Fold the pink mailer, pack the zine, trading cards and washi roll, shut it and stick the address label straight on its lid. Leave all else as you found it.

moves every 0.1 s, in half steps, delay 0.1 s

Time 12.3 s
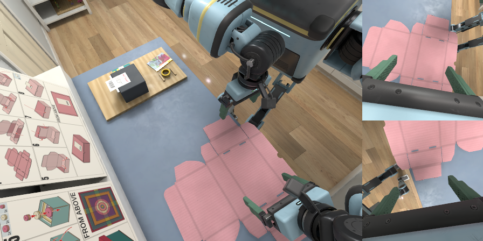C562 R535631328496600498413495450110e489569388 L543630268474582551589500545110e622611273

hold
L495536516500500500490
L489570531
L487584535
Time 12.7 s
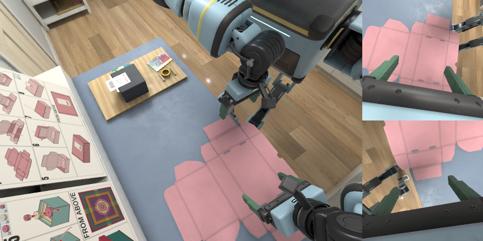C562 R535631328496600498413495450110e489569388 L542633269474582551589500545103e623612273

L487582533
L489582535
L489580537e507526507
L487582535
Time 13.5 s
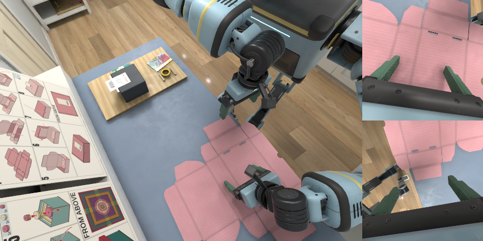C562 R535631328496600498413495450110e489569388 L537668283474582551589500545100e626627277

L500518500
L491512505
L483512510
L474512516
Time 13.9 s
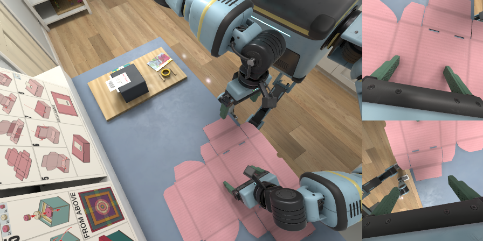C562 R535631328496600497413495450110e489569388 L536670283473582551589501546100e625628278

L470512519500498498500
L468512521
L470512521
L470512521
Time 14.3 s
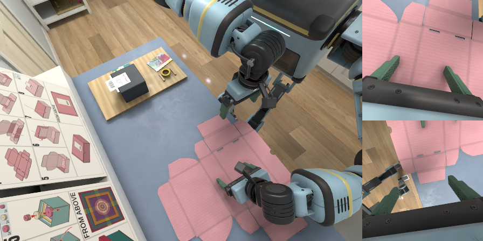C562 R535631328496600498413495450110e489569388 L530670286473582550588501547100e621629278

L470512521
L470512521
L470512521500498498500
L468512523
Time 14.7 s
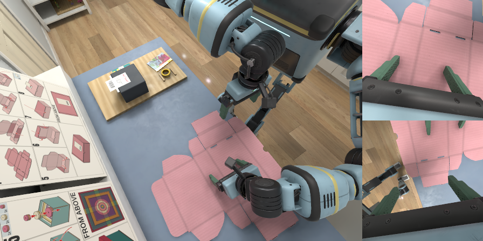C562 R535631328496600498413495450110e489569388 L524670290473582550588501547100e616630279

L468512521
L468512521
L468512521
L470512521502498500500e473502506
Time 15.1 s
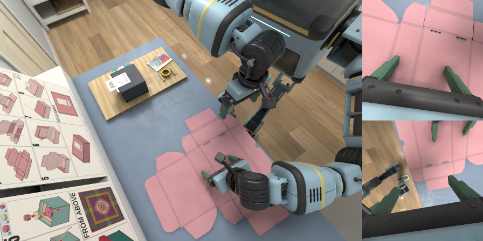C562 R535631328496600498413495450110e489569388 L519670293472582550588501548100e610631280

R498504500500500500460 L470512521
R498526500 L470514521
R498550500 L470512521500500498500
R500560500 L468514523
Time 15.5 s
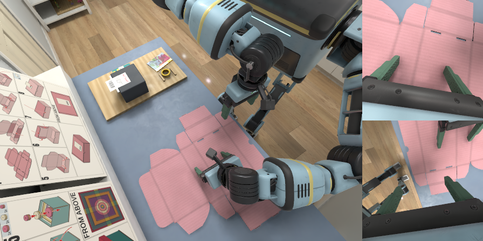C562 R535635328495600498413495450087e489570388 L512670297472582550587501548100e605631281

R498560500 L468514521
R498560500e501524490 L470514519
R498560500 L470514521500498498500
R498560500 L476514518
